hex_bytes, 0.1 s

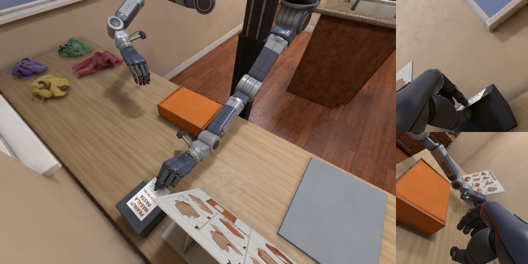R -253 475 665, 7 94 -33, 67 -29 -69, 31, tips 15 24 125, 21 70 126, 4 70 125, -13 71 122, -28 72 109. L -139 559 214, -56 53 -64, 34 85 40, 0, tips 15 -36 124, 17 -55 127, 6 -44 74, -10 -40 66, -22 -39 59. Base. Camera 638, -2 79 61, 100 2 0

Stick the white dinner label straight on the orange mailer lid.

800800800800800800AC5800800800800800800800800800800800800800800800800800800800800800FFF80081E802800800800800800800800800800800800800800800800
